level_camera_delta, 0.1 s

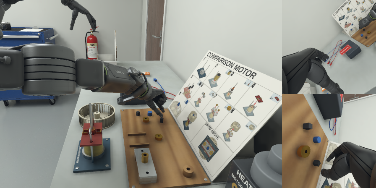R 92 364 669, 59 79 -16, 26 0 97, 13, tips 13 21 104, 12 57 106, 5 37 62, -8 34 56, -18 33 50. L -263 97 952, 0 100 0, -99 0 -16, 81, tips 13 10 103, 18 -89 104, 3 -90 105, -11 -90 102, -24 -88 86. Base. Camera 1266, 1 40 92, 100 -4 0

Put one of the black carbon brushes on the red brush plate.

R499522501500500500500t500500500i500500500m500500499r500500500l501500500 L500500500 B500500500
